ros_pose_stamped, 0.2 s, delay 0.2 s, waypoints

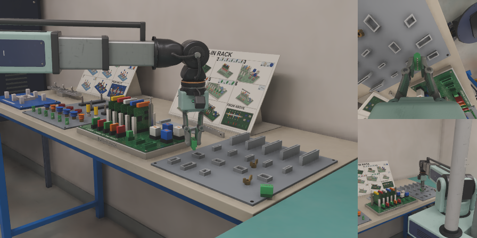R 594 -351 68, 0 -1 -100, -84 54 0, 14. Base. Camera -149 -1077 390, 67 70 -25, 73 -69 0
pose: {position: {x: 0.5938, y: -0.3507, z: 0.0683}, orientation: {x: 0.477, y: -0.879, z: 0.003, w: 0.002}}
gripper: {position: 0.0138}
base: {forward: 0.0000, left: 0.0000, turn_left: 0.000}

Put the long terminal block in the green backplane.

pose: {position: {x: 0.5722, y: -0.2355, z: 0.0726}, orientation: {x: 0.123, y: -0.992, z: -0.002, w: -0.002}}
gripper: {position: 0.0002}
base: {forward: -0.0005, left: 0.0000, turn_left: 0.000}
